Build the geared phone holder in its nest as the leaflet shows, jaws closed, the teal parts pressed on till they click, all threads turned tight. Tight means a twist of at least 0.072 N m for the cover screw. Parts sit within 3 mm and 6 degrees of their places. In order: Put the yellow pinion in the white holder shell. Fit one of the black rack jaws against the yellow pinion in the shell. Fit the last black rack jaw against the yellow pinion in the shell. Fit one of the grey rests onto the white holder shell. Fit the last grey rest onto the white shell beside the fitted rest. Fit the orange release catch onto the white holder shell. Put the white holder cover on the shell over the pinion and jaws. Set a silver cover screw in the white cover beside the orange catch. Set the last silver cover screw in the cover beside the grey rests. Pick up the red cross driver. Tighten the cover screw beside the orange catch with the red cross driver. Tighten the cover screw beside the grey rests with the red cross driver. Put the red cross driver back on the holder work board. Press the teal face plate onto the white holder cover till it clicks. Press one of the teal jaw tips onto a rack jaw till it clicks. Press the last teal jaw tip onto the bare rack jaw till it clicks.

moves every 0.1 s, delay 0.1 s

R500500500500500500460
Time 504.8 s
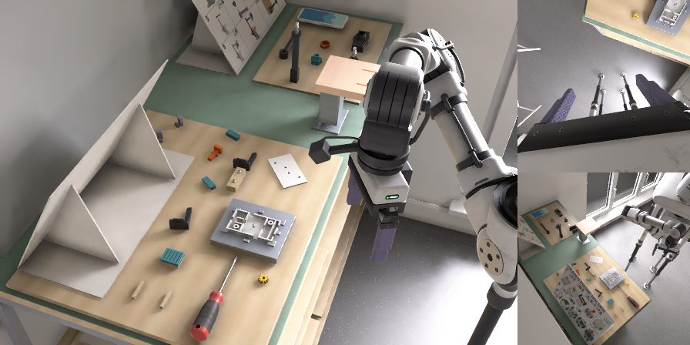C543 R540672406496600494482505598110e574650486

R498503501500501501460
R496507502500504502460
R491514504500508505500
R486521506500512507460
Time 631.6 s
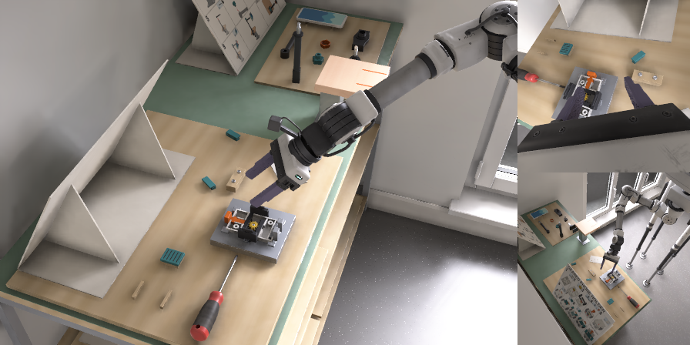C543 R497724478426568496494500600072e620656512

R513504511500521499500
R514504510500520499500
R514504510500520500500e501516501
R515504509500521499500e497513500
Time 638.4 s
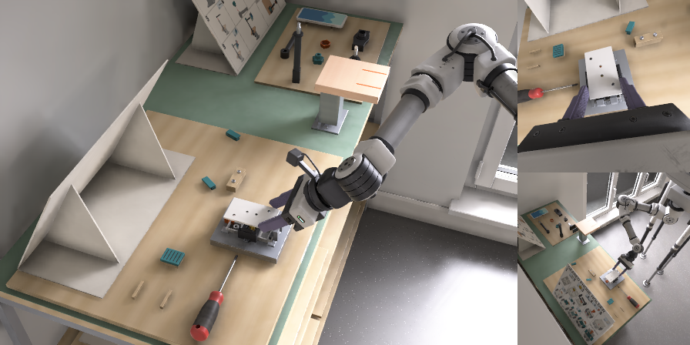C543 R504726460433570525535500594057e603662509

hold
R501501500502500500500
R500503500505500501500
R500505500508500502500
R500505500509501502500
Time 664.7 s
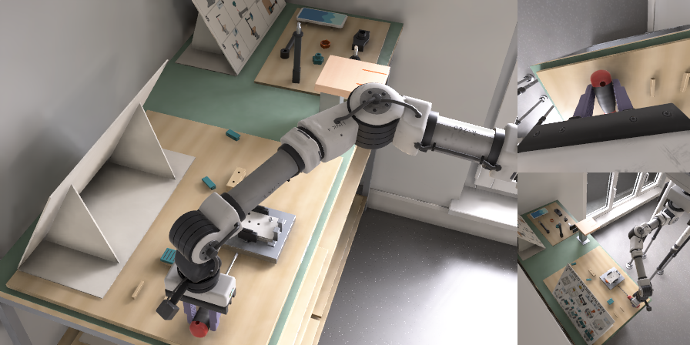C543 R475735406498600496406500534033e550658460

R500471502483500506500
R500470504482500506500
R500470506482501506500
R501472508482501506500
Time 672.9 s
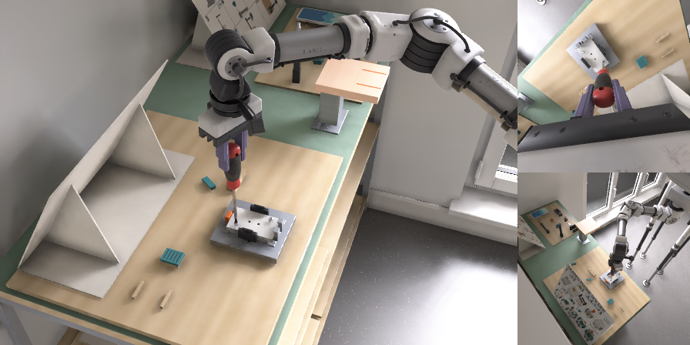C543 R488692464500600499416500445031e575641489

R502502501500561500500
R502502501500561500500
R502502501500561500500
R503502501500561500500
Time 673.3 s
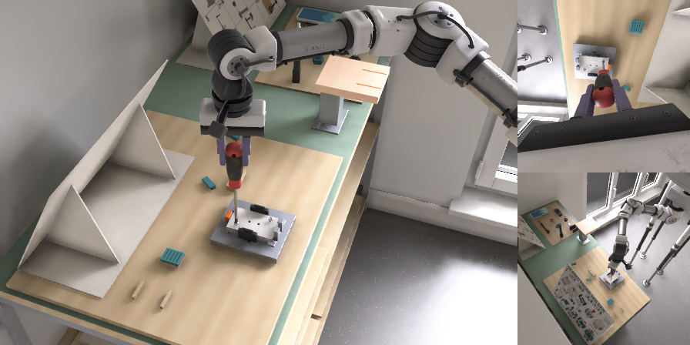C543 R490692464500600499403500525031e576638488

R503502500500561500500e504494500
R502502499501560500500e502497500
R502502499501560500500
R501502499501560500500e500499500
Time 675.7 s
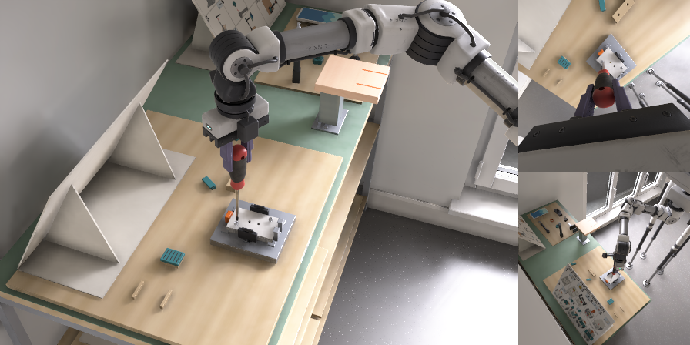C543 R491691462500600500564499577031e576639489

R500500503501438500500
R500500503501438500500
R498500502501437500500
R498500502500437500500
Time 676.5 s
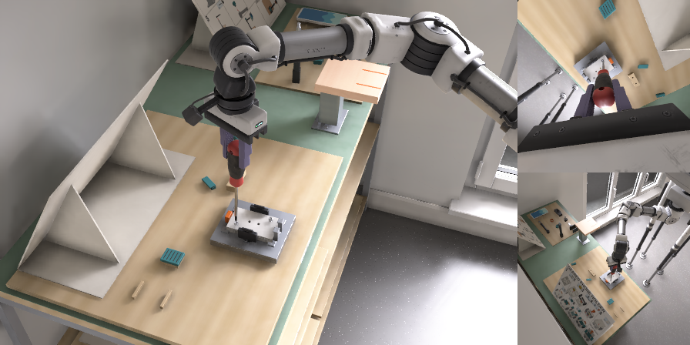C543 R490691464500600500420500560031e575645490

R497500500500438500500
R497499499501438500500
R497500498501437500500
R498500497501437500500
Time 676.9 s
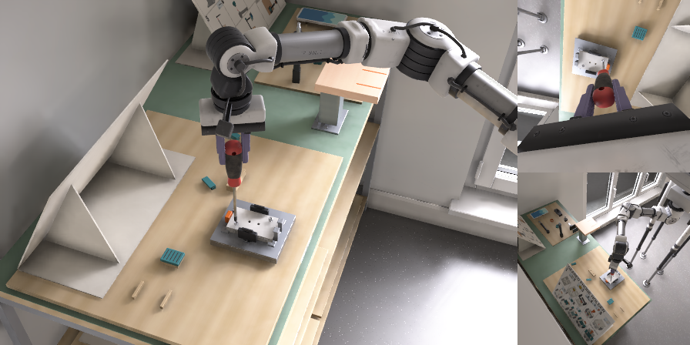C543 R489691464500600500405500467031e573648489

R498500497500437500500
R499500498500441500500
R500501498500461500500
R500503499501486500500
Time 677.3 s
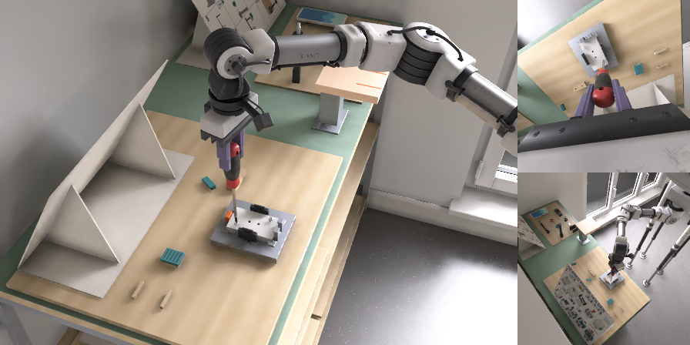C543 R488691463500600499461500408031e572650489

R500504501500512500500
R500504502500526500500
R501503502500522500500
hold
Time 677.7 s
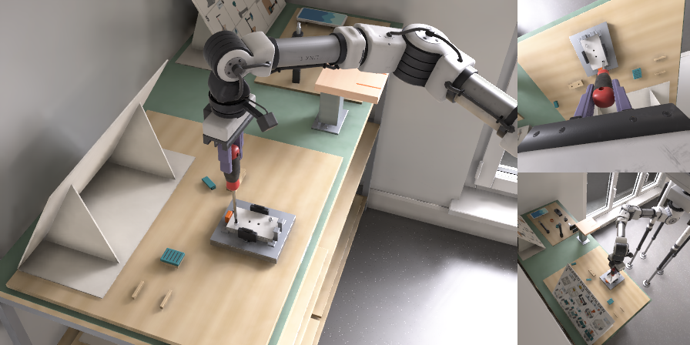C543 R488692463500600500446500416031e572650489

hold
hold
R500502501500523500500
R501502502500546500500
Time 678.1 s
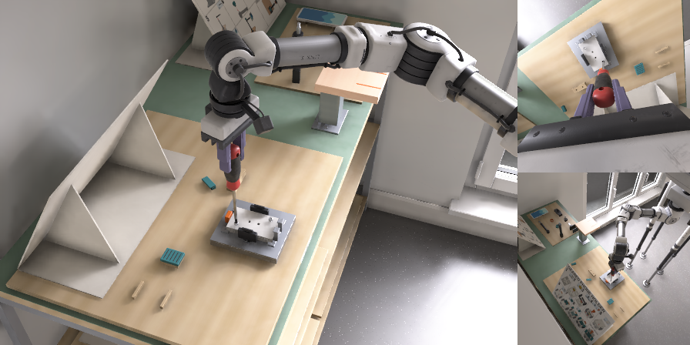C543 R488692463500600500443500418031e573650489

R501502502500559500500
R502502502500560500500
R502502502500561500500
R502502501500561500500
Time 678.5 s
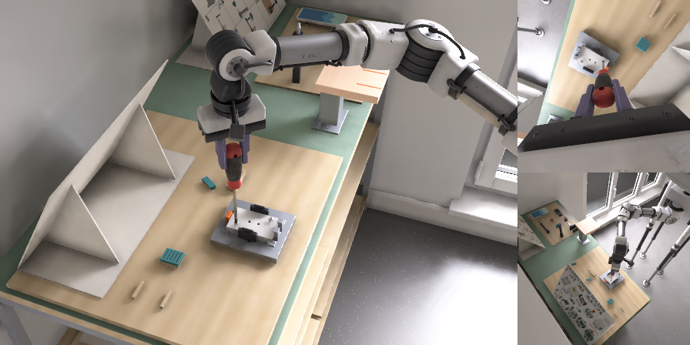C543 R489692464500600500401500484031e574647490

R502502501500561500500
R502502500500561500500
R503502500500561500500
R502502500500560500500
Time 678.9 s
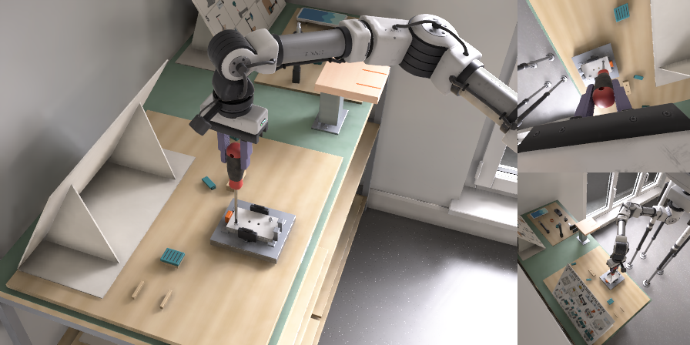C543 R490692463500600499422501563031e575645490

R502502499500560500500
R501502499501561500500
R501502498501561500500
R501502498501561499500
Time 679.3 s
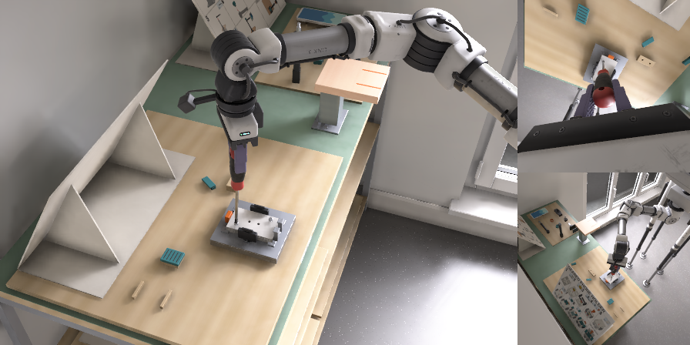C543 R491692463500600499493501600031e576642490

R500502498501561499500
R500502499501561499500
R499502499501561499500
R499502499500561499500
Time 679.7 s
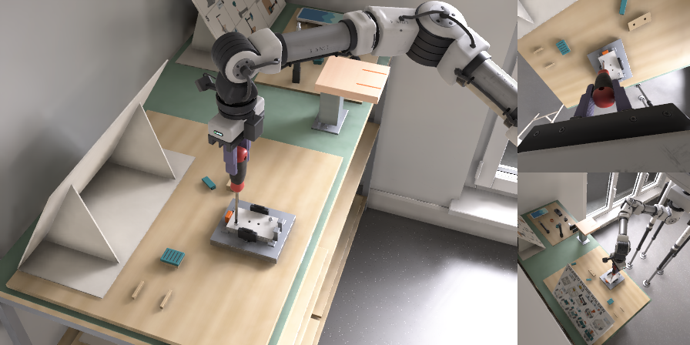C543 R491692462499600499561501579031e577639489

R498502499501560498500
R498502499500560498500
R498502500500560498500e496502497
R498502501500557499500
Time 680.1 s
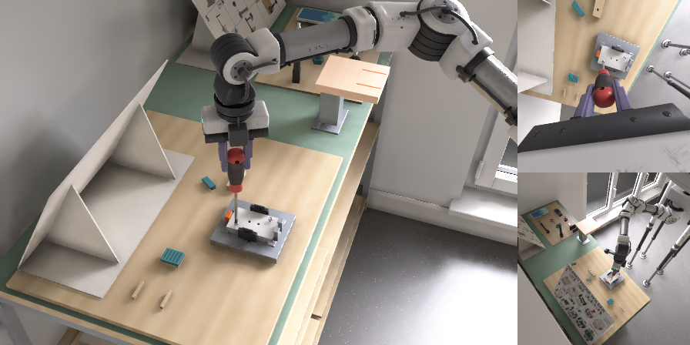C543 R490692461499600499600501498031e576635487

R499499501500535498500
R500496501500507498500
R503495500501474499500
R504496500502452500500
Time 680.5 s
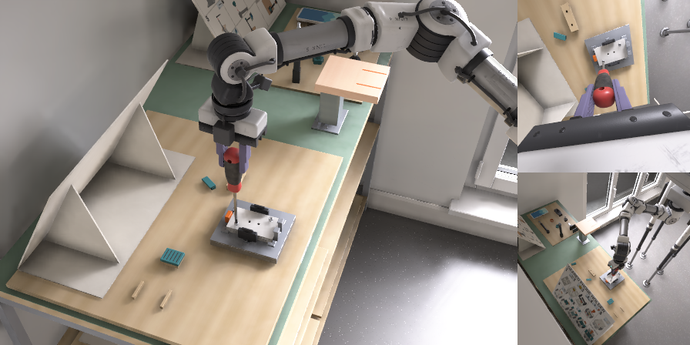C543 R489691461500600499593500463031e576635487

R504499501502440500500
R502500502501438500500
R502500502500437500500
R502499503500437500500
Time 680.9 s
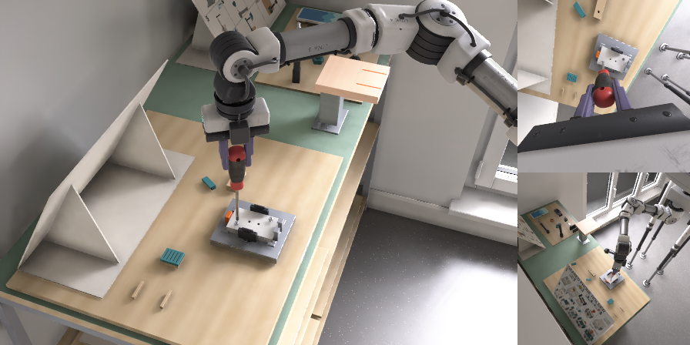C543 R490691461500600500591500542031e576639489

R501500503501437500500
R500500503501438501500
R500500503501438501500
R500500503501437500500
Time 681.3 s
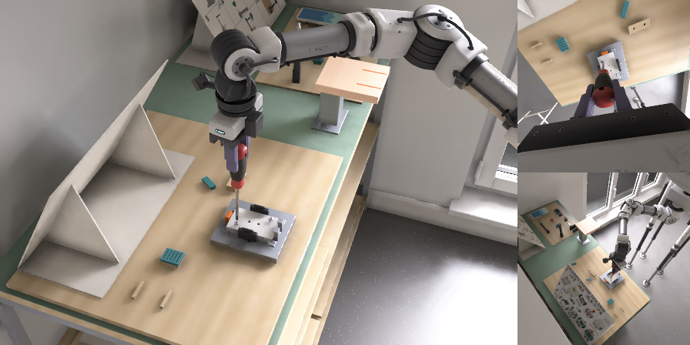C543 R491691463500600500526500596031e576642490

R499500502501437500500
R498500502501437500500
R497500502500437500500
R497499502500437500500
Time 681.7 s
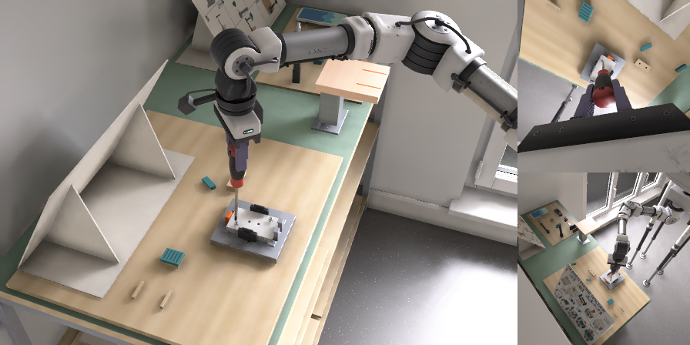C543 R490691463500600500453500588031e575645490

R497500501501437500500
R497500500501437501500
R497500499501437500500
R497500499501438500500
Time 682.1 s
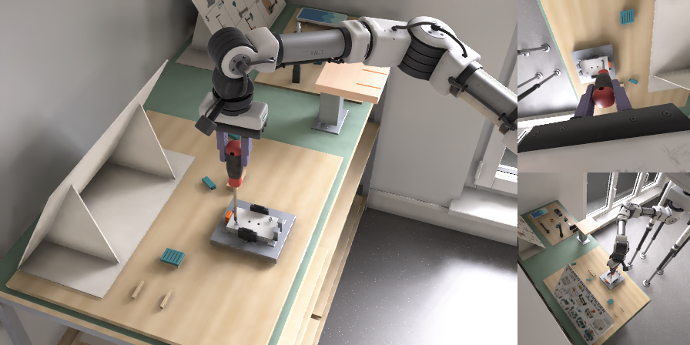C543 R489691464499600500400499509031e574648490

R498500498501438500500
R498500497500437500500
R499499497501437500500
R499500497501441500500
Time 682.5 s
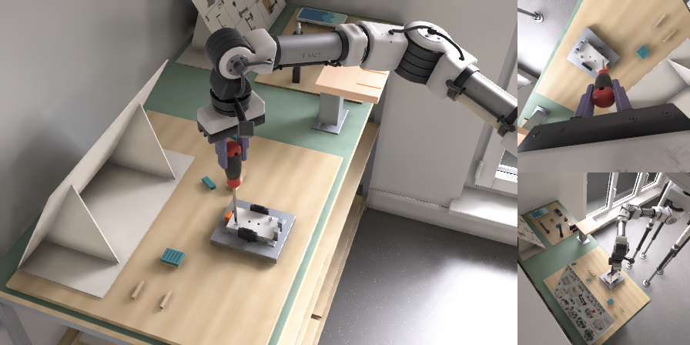C543 R488691463500600500421500438031e573649489

R500501498501461500500
R500503499500486500500
R500504501500512500500
R500504502499526500500
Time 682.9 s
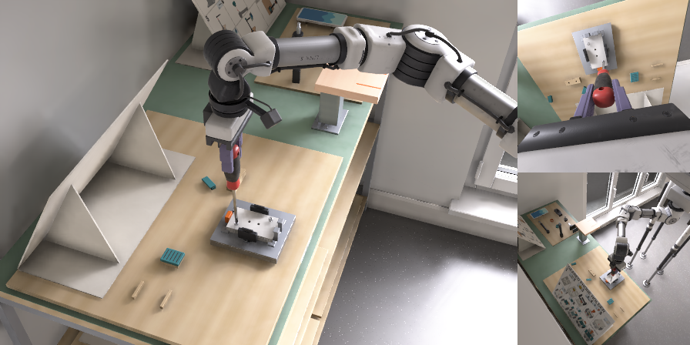C543 R488692462500600500464500407031e572650489

R500503502499521500500
R500502501500509500500
R500502500
hold
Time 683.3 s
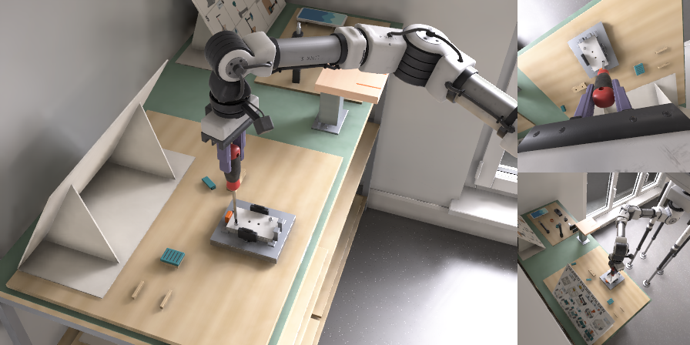C543 R488692463500600500443500418031e572650489

hold
R500502501500523500500
R501502502499546499500
R502502502499559500500
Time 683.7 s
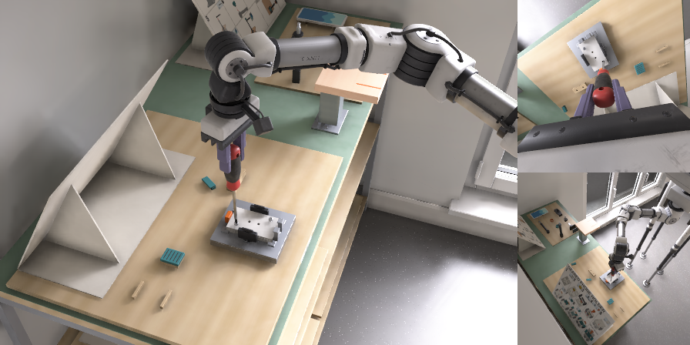C543 R488692463500600500436500423031e572650489

R502502502499560500500
R502502502500561500500
R502502501500561500500
R502502501500561500500
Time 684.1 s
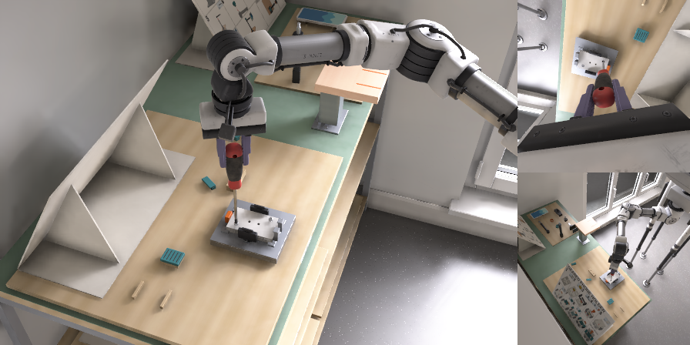C543 R489692464500600500400500495031e574648490

R502502501500560500500
R502502500500560500500
R502502499500561500500
R502502499500561500500
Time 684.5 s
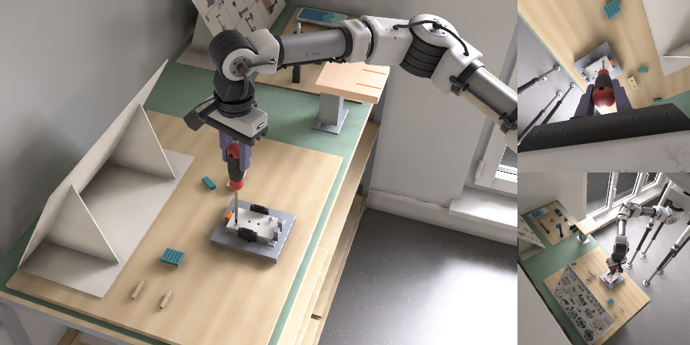C543 R490692463500600499436501577031e575645490

R502502499501561500500e501496500
R501502499501560499500
R500502499501560499500
R500502499501561499500
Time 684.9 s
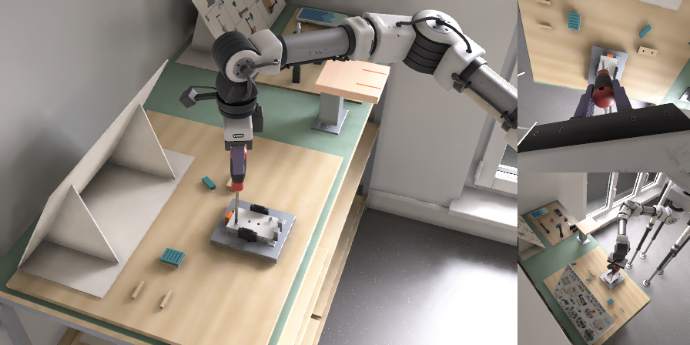C543 R491692462500600499504501600031e576644491

R500502498501561499500
R499502499501561499500
R499502499501560499500
R498502499501560498500
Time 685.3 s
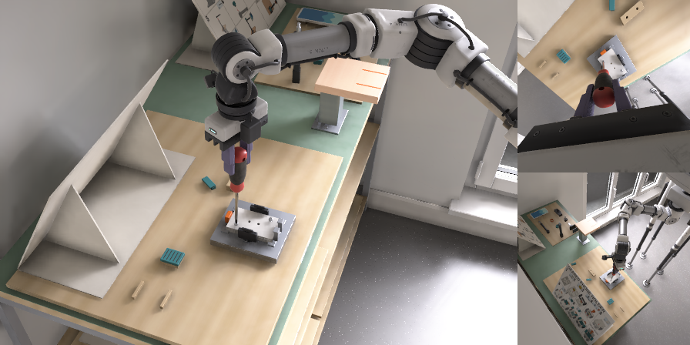C543 R491692461499600499577501564031e576640490

R498502499501560498500
R498502500500561498500
R499501501500557499500
R500499501500535499500
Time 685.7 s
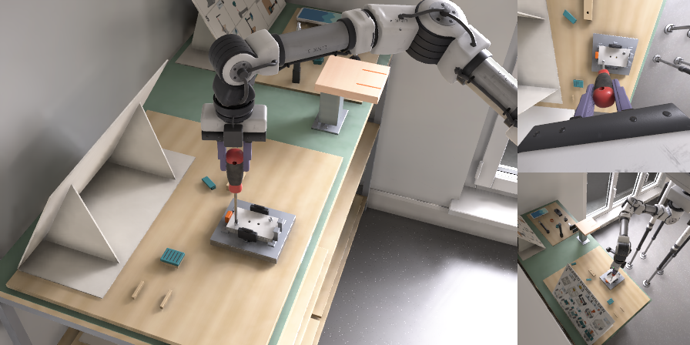C543 R489692461499600500599501487031e576636488

R501496501501507498500
R502495501501474498500
R503496501501451499500
R504499501501439499500
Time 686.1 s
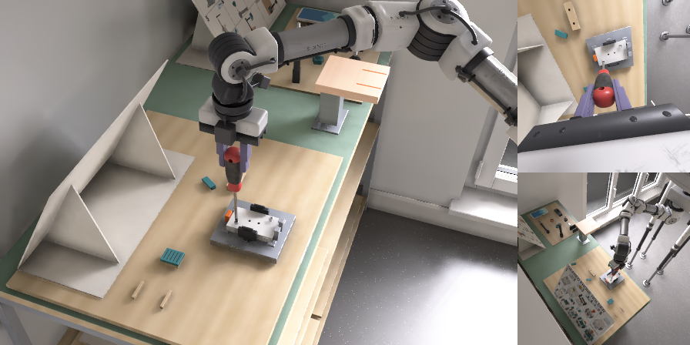C543 R489691461499600499598500479031e576636487

R504500502502438499500
R503500502502438499500
R503500503502437500500
R502500504502437500500
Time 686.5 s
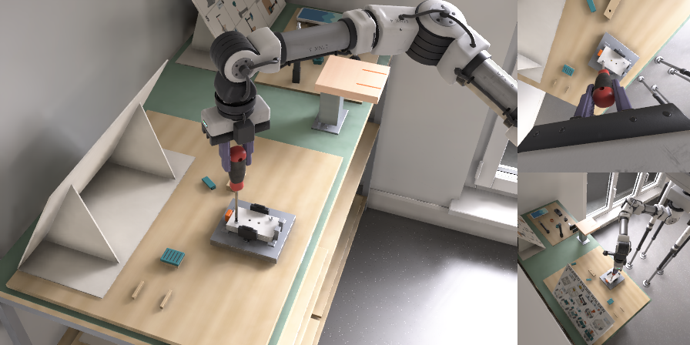C543 R491691461500600500579500561031e576640489

R501500505501437500500
R500499504502437500500
R499500503502437500500
R498499503502438500500
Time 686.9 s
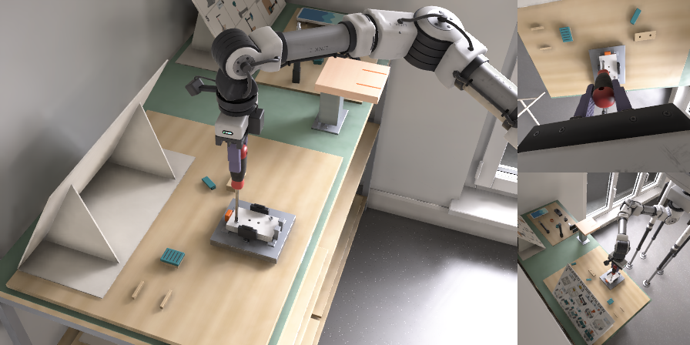C543 R491691463500600499515501599031e576642490

R498500503502438500500
R498500503501437501500
R497500502501437501500
R497499501501437501500
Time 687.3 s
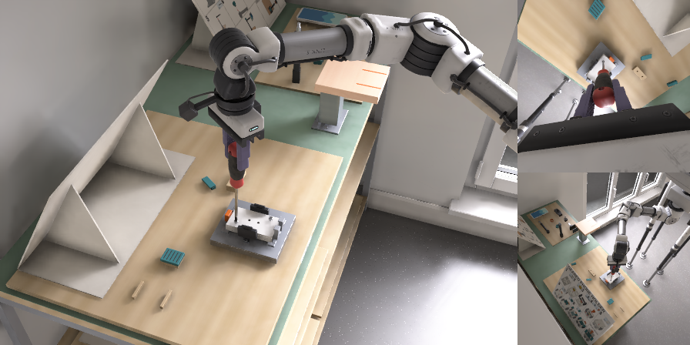C543 R490691464500600500435500576031e575645490

R496499500502437501500
R497499499501437501500
R497500499501438501500
R497500498501438501500
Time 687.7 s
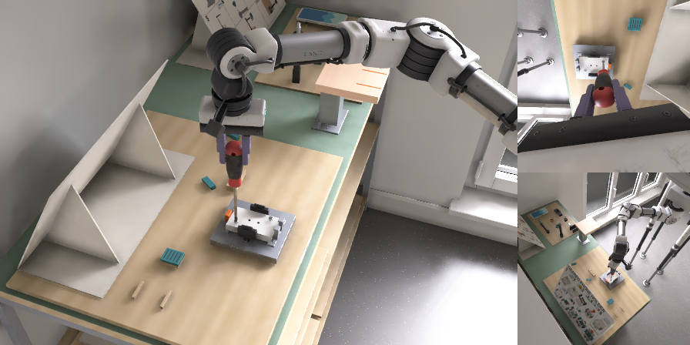C543 R489691464500600500401500488031e573648490

R497500497501437501500
R498499497500437500500
R499500497500441500500
R500501498500461500500
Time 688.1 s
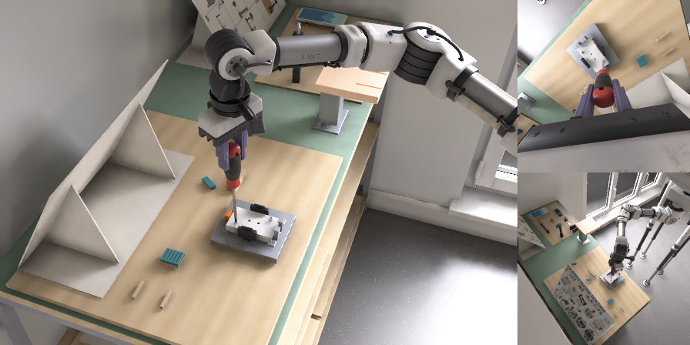C543 R488691463500600500436500423031e572649489

R500503499500486500500
R500504501500512500500
R500504502500525500500
R501503501500521500500
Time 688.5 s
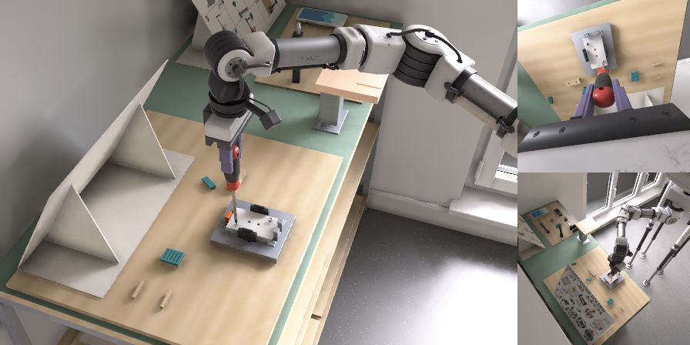C543 R488692463500600500455500411031e572650489

R500503501500510500500
hold
hold
R500503500
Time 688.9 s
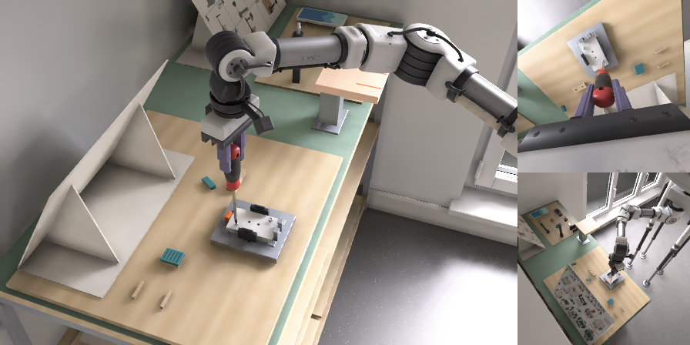C543 R488692463500600500443499418031e572650489

R500503501500513500500
R501502502500535499500
R501502502499552499500
R502501502499559500500e501501502
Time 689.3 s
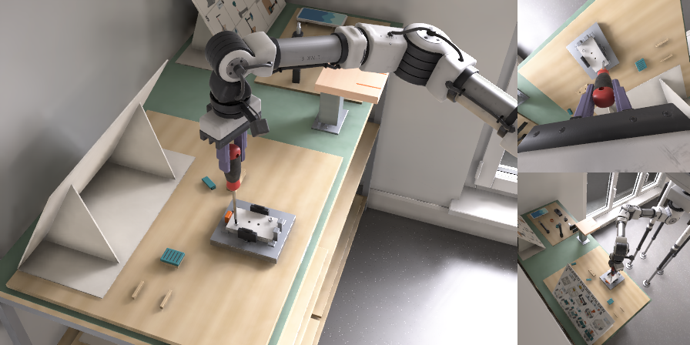C543 R488692463500600500422500438031e573649490

R502501502499560500500
R502501502500561500500
R502501501500560500500
R503501500500560500500
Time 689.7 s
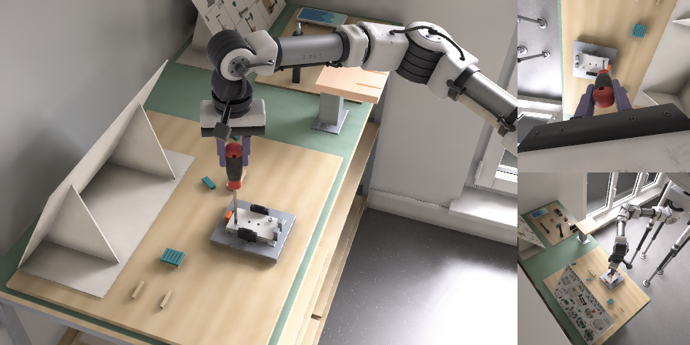C543 R489692464500600500401500516031e574649490

R503501500500560500500
R502501500500560500500
R502501499500560500500
R502501499500560500500
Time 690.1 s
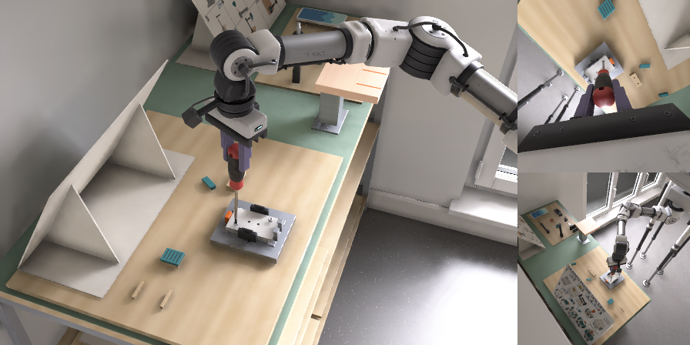C543 R490692463500600499445501583031e575646491

R501501499501560500500
R501501498501560499500
R500501498501561499500
R500501498501560499500
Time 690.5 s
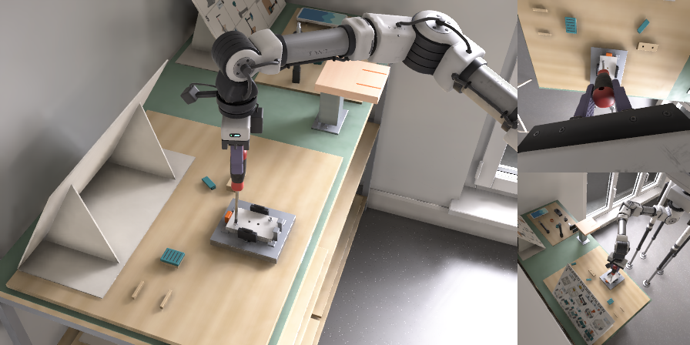C543 R491692462500600499525501597031e576643491

R500501499501560499500
R499501498501560499500
R499501499501560498500
R498501499501560498500
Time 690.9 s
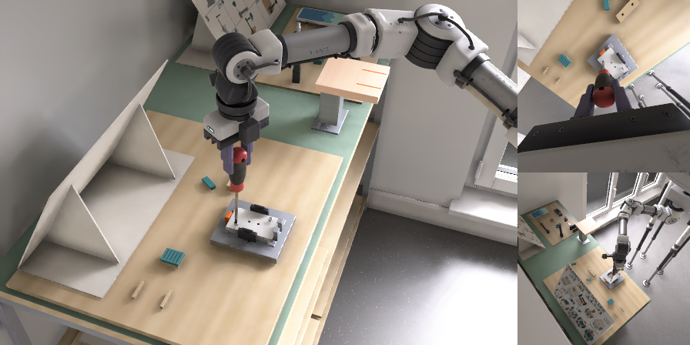C543 R490692461499600499588502547031e576639489

R498502500500560498500
R498502500500560498500
R499500500500546498500
R500496500
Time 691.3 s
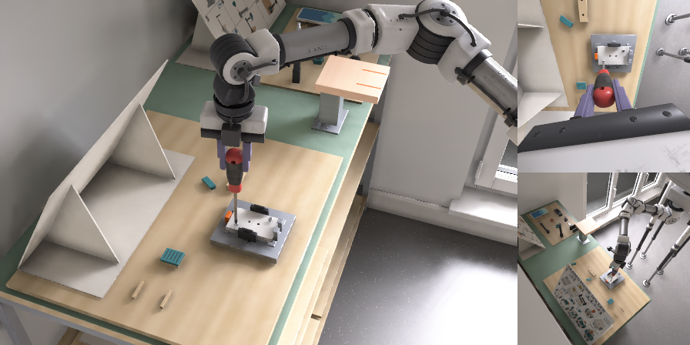C543 R489692461499600499595501467031e576636487

R501495500501490499500
R503495500501461499500
R504498501501444499500
R503499502501438500500
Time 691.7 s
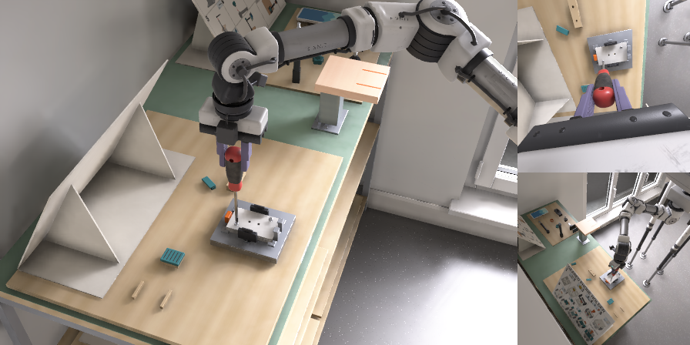C543 R490691461500600500598500480031e576636487

R502500502501438501500
R502500502501437501500
R502500502501437500500
R501500503501437500500
